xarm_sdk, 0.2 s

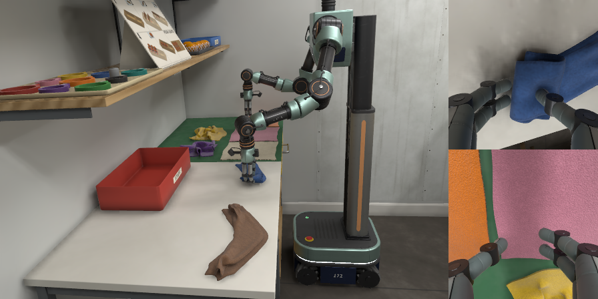R 483 -233 107, 0 0 -100, -1 100 0, 40, tips 0 -29 146, 12 28 147, -12 28 147. L 402 527 28, -4 -21 -98, -17 -96 22, 31, tips 0 24 145, 12 -23 146, -12 -24 146. Base. Camera 243 1912 630, 18 -93 -32, -98 -16 -7
right.set_servo_cartesian([482.7, -233.2, 107.2, -180.0, 0.0, -179.5])
right.set_gripper_position(267)
right.move_thumb(0.0, -28.8, 145.6)
right.move_index(11.5, 27.7, 146.7)
right.move_middle(-11.5, 28.1, 146.5)
left.set_servo_cartesian([401.8, 526.6, 27.6, 167.6, 0.1, -10.3])
left.set_gripper_position(206)
left.move_thumb(0.0, 24.4, 145.1)
left.move_index(11.5, -23.0, 146.3)
left.move_middle(-11.5, -23.5, 146.3)
base.move(0.0, 0.0, 0.0)

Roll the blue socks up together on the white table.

right.set_servo_cartesian([482.7, -233.1, 107.1, -180.0, 0.0, -179.5])
right.set_gripper_position(266)
right.move_thumb(0.0, -28.9, 145.6)
right.move_index(11.5, 27.6, 146.4)
right.move_middle(-11.5, 27.5, 146.2)
left.set_servo_cartesian([401.4, 526.9, 22.6, 167.7, 0.1, -10.2])
left.move_thumb(0.0, 24.0, 144.9)
left.move_index(11.5, -22.6, 146.2)
left.move_middle(-11.5, -23.2, 146.3)
